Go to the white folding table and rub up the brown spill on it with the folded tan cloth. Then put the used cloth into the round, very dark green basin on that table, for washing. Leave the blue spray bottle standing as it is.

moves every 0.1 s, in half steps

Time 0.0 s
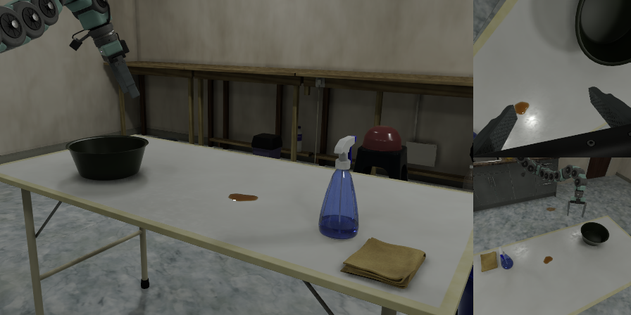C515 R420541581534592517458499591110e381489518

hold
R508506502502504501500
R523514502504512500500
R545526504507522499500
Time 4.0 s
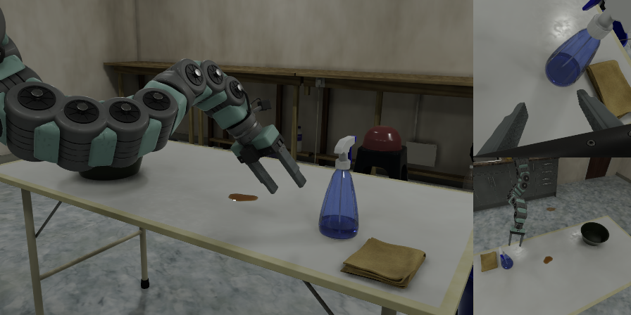C515 R528585501559580511565462434076e460536446

R545502422524532501500
R545502422524532501500
R547500421524532501500
R548504419523532502500e508502442
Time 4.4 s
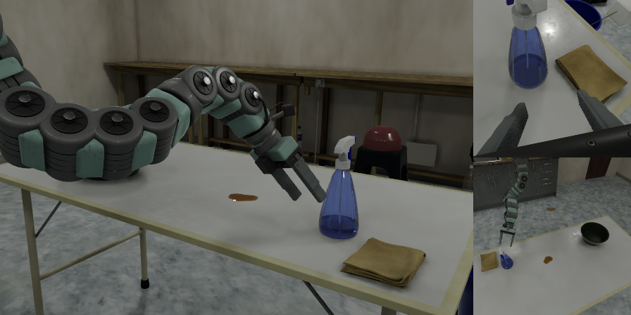C515 R538585484560579511547476415076e462538433

R551506418523532502500e509500444
R555504420524530501500
R555504420525528499500
R549506426523526498500
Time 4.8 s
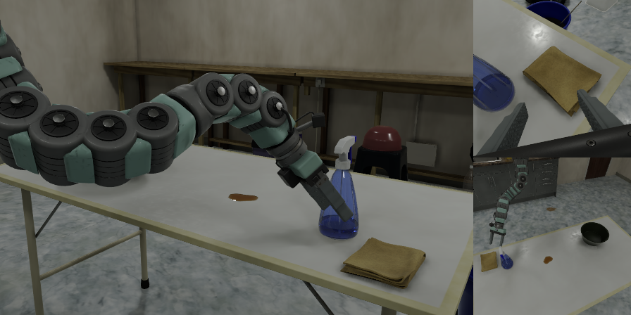C515 R550586467562578511527492404076e464539423

R541506442521520499500
R526502466513512500500
R511498486
R504500497501502498500
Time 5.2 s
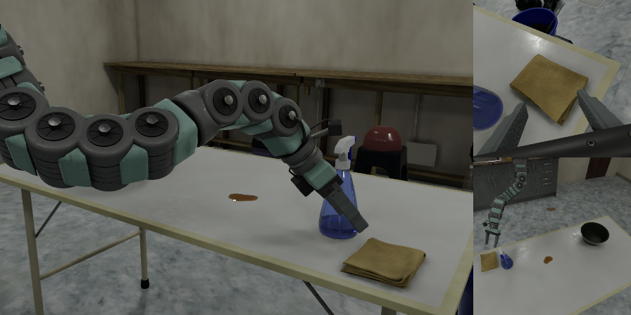C515 R554587461563577513520501402076e465540418

hold
hold
R522516504
R545534508
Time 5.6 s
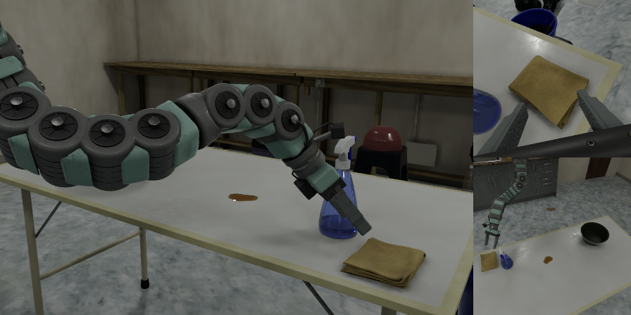C515 R558589461563576513519501402076e465541419

R566554510
R573568509498500499500
R562568510
R543558508
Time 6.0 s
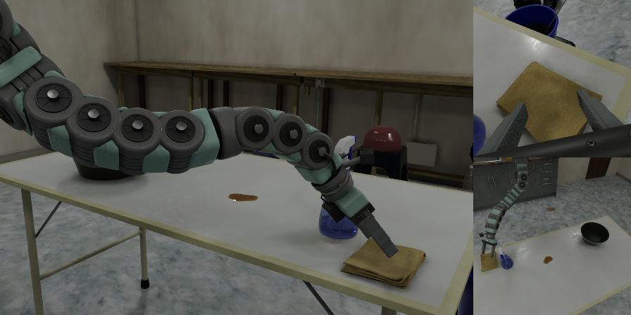C515 R572602464563576513520501402076e472543433

R524542505e515516534
R512526503498500499500e506518516
R504512500e501508507
hold
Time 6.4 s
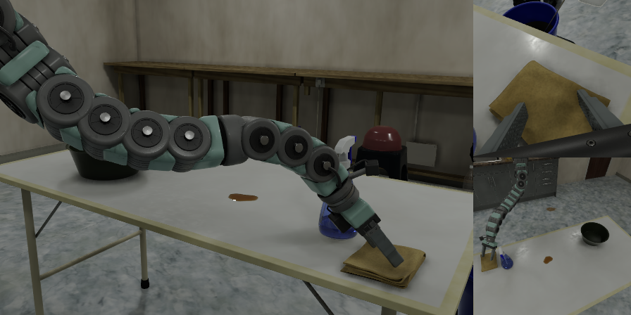C515 R574607464563576512520500402076e474545438

R498504499
hold
hold
hold
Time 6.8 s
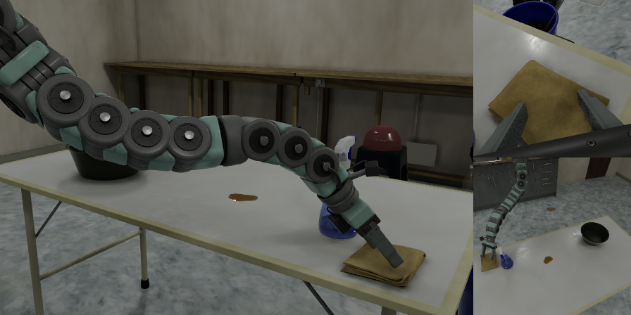C515 R574607464563576512520499402076e474545438

R500502500
R500506500
R500510500
R498510499
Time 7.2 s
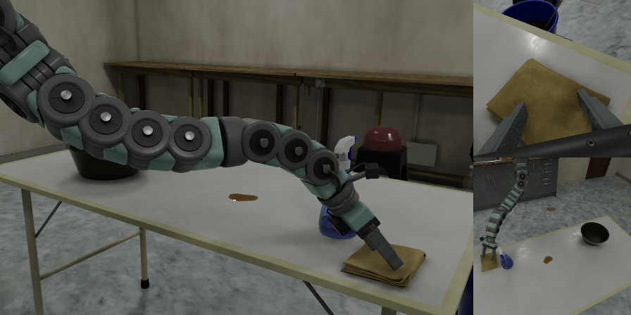C515 R574608464563577512520500402076e475545438

hold
R500502500
R500504500
R500504500
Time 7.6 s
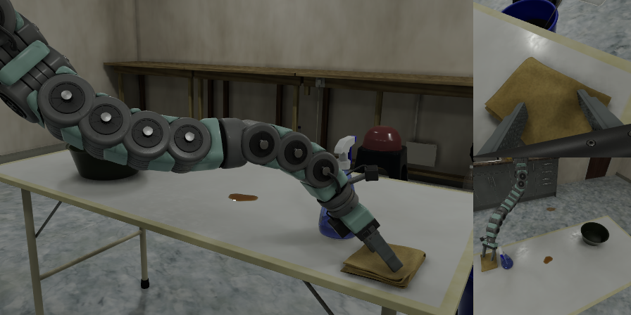C515 R574609464563577512520500402076e474546439

R500504500
hold
hold
hold
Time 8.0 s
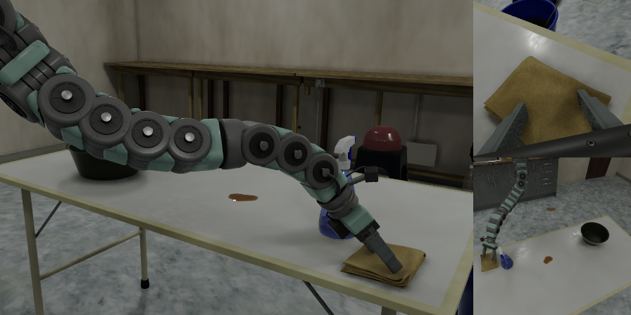C515 R574610464563577512520499402076e474546439

R500500500
R500506500
R500508500
hold
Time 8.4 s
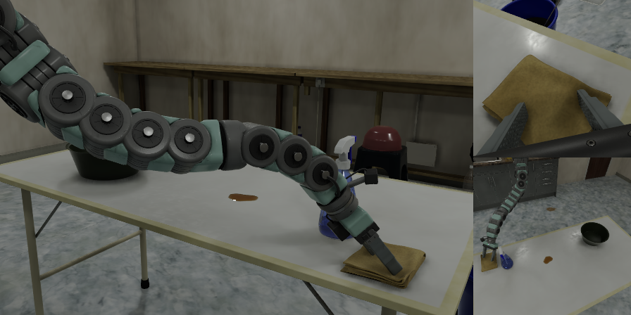C515 R574611464563577512520500402076e474546439

R500502500
R500504500
hold
R500504500
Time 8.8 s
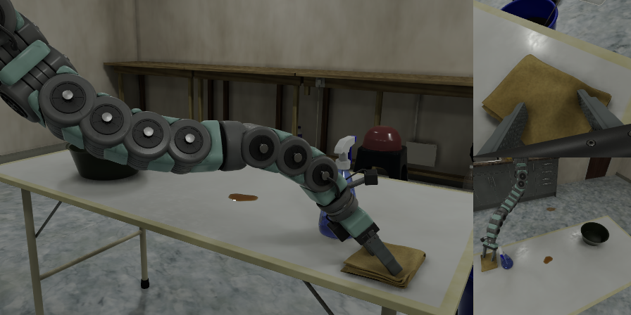C515 R574611464563576512520500402076e474546439

R500504500
hold
hold
R500504500
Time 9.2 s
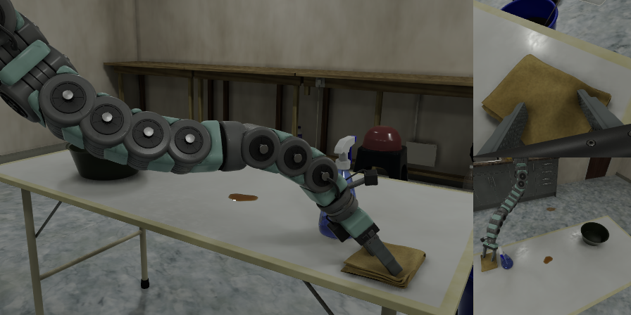C515 R574611464563576512520500402076e474546439

R500506500
hold
R498506499
hold
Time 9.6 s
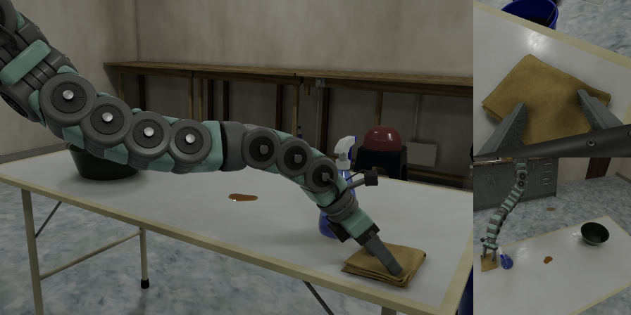C515 R574611464564576512520500402076e474546439

hold
R498508499
hold
hold
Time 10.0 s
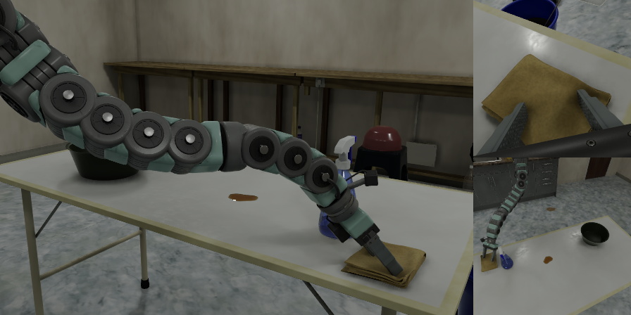C515 R574611464564576513520500402076e474547439

hold
R498506499499500502490
R498506499499500502490
R498508499500500500490
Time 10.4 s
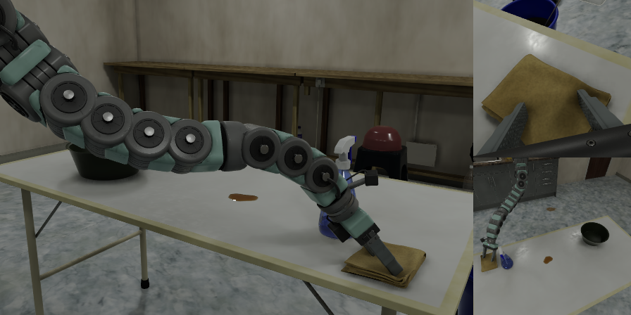C515 R574611464563576513520500402074e475546439

hold
R497506496499500502490
R497506496499500502490
R496508498499500502490
